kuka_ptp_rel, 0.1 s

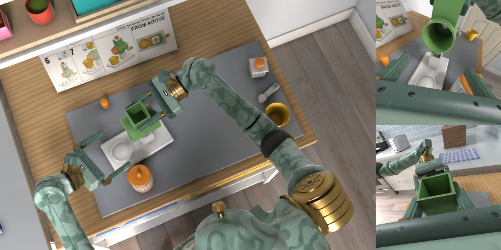R joints 32 17 -15 87 120 -93 -37, 498 -68 1092, 8 96 -26, 100 -8 1, 52. L joints 25 5 -9 82 106 -99 138, 486 32 1011, 8 -94 -34, -100 -9 1, 110. Torso joints 439. Base. Camera 109 57 2292, 23 -18 -96, -61 -79 0

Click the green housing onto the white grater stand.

R: PTP_REL {A1 -0.54, A2 0.10, A3 0.14, A4 0.05, A5 0.07, A6 0.00, A7 -0.48}
R: GRIP(42.4)
